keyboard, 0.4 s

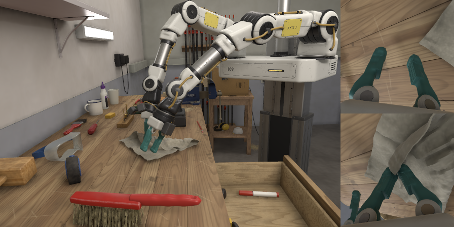R -99 311 861, -13 92 -36, 21 38 90, 1. L -78 290 707, -47 87 -17, 55 43 71, 32. Camera 1238, -1 25 97, 100 5 0

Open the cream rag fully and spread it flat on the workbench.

R> f18 s5 i8 l1 z15
